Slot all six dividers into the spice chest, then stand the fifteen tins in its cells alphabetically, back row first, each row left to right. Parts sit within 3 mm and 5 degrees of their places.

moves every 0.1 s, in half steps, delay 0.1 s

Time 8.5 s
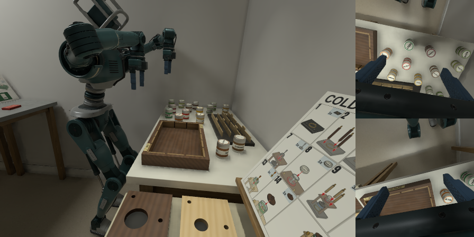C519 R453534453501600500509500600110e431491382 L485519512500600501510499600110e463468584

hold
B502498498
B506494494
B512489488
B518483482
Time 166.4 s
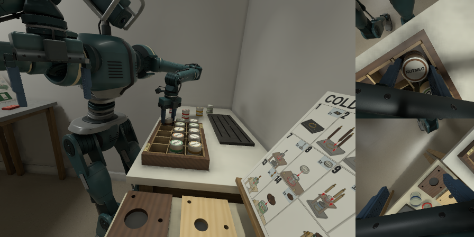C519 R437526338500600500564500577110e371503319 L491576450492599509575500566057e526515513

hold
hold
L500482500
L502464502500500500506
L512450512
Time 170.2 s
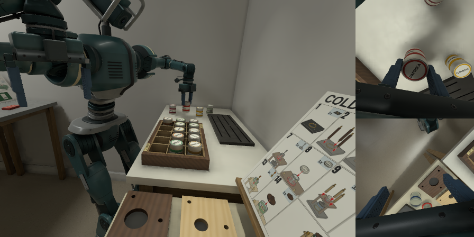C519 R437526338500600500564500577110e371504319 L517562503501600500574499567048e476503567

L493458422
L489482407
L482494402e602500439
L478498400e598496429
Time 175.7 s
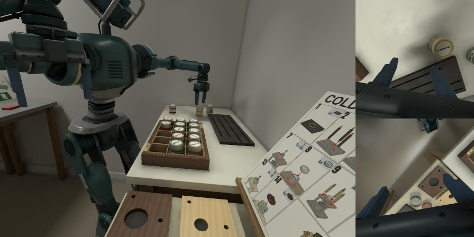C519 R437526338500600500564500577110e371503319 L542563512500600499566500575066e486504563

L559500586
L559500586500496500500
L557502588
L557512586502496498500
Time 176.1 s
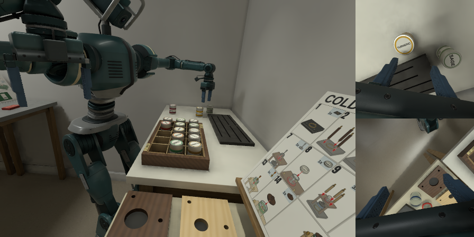C519 R437526338500600500564500577110e371503319 L553563529499600499564501577066e486504563

L553522576502496498500
L537530551
L518532523
L508520509
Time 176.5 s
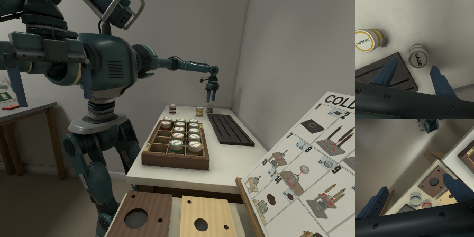C519 R437526338500600500564500577110e371503319 L564568545499600499563501578066e491505560

hold
hold
hold
L500512498
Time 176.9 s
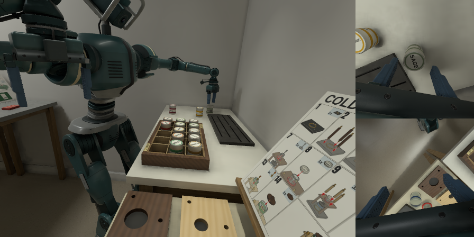C519 R437526338500600500564500577110e371503319 L565570546500600500563500578066e491505560

L500526498
L500532498
L500530500500498500474
L500522500
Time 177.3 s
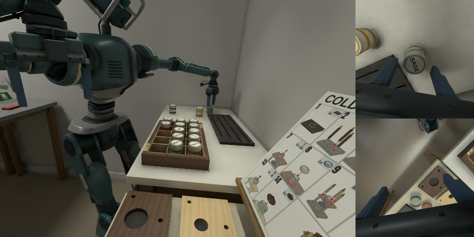C519 R437526338500600500564500577110e371503319 L565575546500600500562500578066e492506560

L498512500
hold
hold
hold
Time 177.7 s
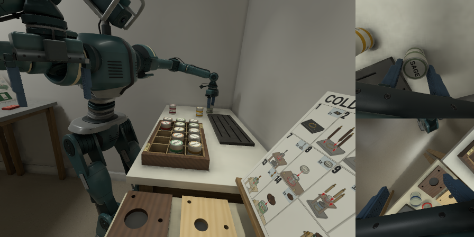C519 R437526338500600500564500577110e371503319 L564577546500600500562500579048e492506560

L500502500500500500492
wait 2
L500484500
L500462500
L500432500
L497412494
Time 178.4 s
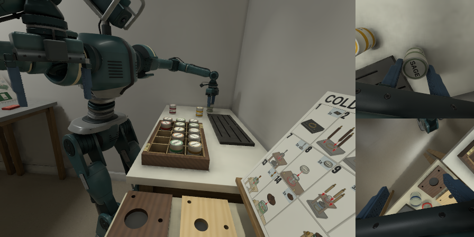C519 R437526338500600500564500577110e371503319 L564574546500600500562500579048e491505560

L486416474
L474432452
L460458429
L452482415
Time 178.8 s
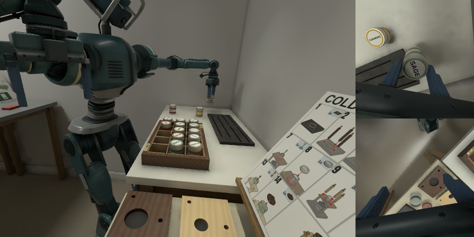C519 R437526338500600500564500577110e371503319 L561556540500600500562500579048e489504562

L447496409
L447500409
L449502409
L448502407
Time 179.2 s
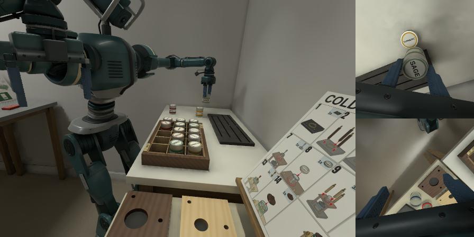C519 R437526338500600500564500577110e371503319 L549554519501600500562499579048e487503562

L448500407
L446500407
L446502407
L447502409
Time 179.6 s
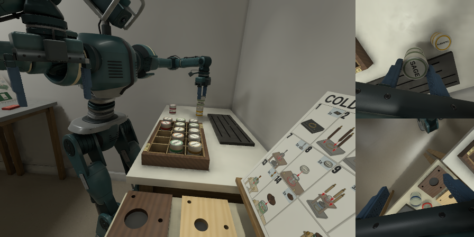C519 R437526338500600500564500577110e371503319 L537554498501600500562499579048e494505559

L449500409e553504465
L448500407e559500454
L449500409
L447500409
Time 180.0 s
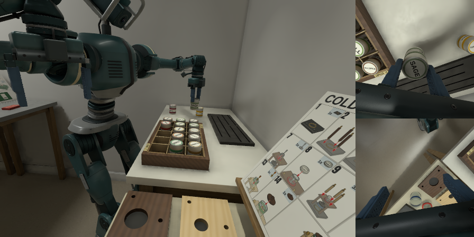C519 R437527338500600500564500577110e371503319 L525554478501600500562499579048e506506549

L447500409
L449500409
L449500409
L449500409e553500400
